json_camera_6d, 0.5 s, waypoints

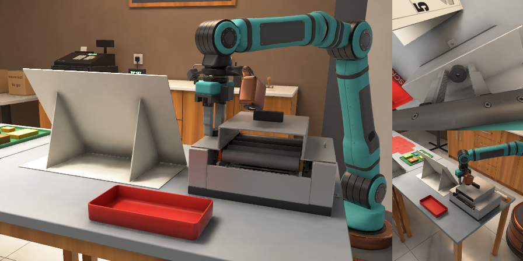R 44 -3 892, -3 98 22, 56 -16 81, 39. Camera 296, 3 -98 -21
{"arm": {"position": [0.044, -0.003, 0.892], "rotation": [-0.825, -0.144, 0.546, 0.564, -0.164, 0.809], "gripper": 0.039}}

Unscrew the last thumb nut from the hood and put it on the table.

{"arm": {"position": [0.045, -0.002, 0.892], "rotation": [0.168, -0.207, 0.964, 0.986, 0.060, -0.159], "gripper": 0.039}}
